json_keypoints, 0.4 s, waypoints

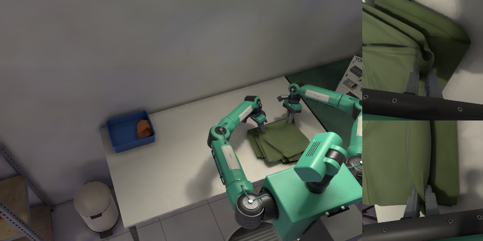R 593 -330 75, -41 23 -88, 91 8 -41, 10. L 595 -154 71, -38 -28 -88, 91 5 -41, 12. Base. Camera -292 649 1650, 56 -19 -80, -33 -94 -1
{"right": {"points": [642.7, -357.5, 180.7, 579.5, -331.3, 80.9, 606.8, -328.9, 68.8]}, "left": {"points": [640.2, -120.0, 176.4, 609.4, -153.1, 64.1, 580.4, -154.8, 77.1]}, "base": [0.0, 0.0, 0.000]}

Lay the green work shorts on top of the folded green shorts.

{"right": {"points": [658.0, -357.5, 170.0, 594.6, -331.4, 70.6, 618.4, -329.2, 59.4]}, "left": {"points": [653.8, -120.0, 166.4, 619.6, -153.7, 55.7, 595.7, -155.3, 66.7]}, "base": [0.0, 0.1, 0.000]}
